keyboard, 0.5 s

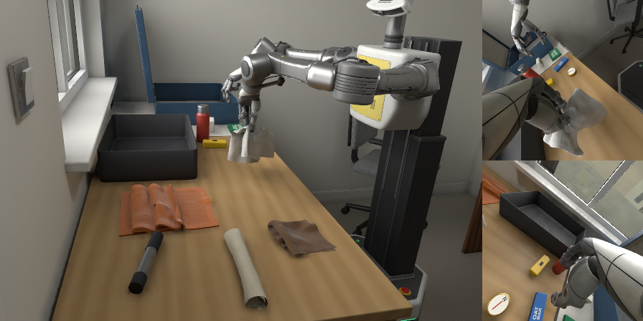R 3 356 1624, 1 100 0, -97 1 -23, 59, tips 12 13 134, 26 88 135, 7 89 136, -11 44 71. L 53 385 1310, 3 99 -16, 20 -16 -97, 0, tips 18 -45 133, 25 -63 135, 6 -60 135, -11 -47 61. Base. Camera 551, 2 36 93, 100 -5 0

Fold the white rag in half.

R> x1 L> d3 f4 s11 k7 l2 thumb 0 -1 0 index 0 1 -1
